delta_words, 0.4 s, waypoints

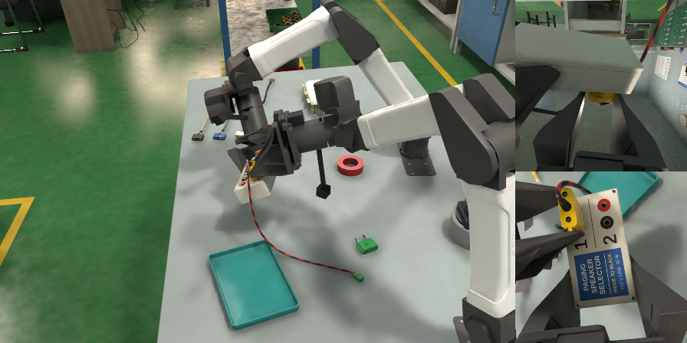R -32 586 800, 21 67 -71, -90 41 13, 65. L -35 542 752, -98 22 4, -8 -18 -98, 37. Camera 701, -4 59 81, 100 6 0

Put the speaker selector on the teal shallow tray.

R right 1 down 1 away 1 tipaway 1 close 10 L right 1 down 3 tipaway 1 close 10
